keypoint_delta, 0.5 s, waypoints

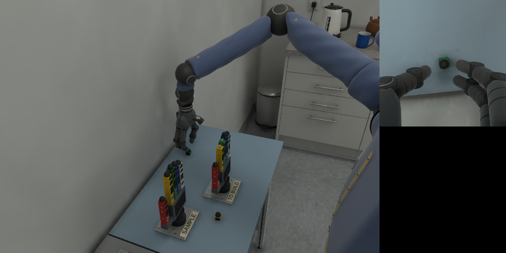R -48 879 1193, 0 100 0, -57 0 -82, 39, tips 0 -32 176, 15 31 178, -15 30 178. Base. Camera 941, -2 55 83, 100 4 0

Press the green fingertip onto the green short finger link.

R501530500493499494504499509t500506500i500495500m500495500 B500500500
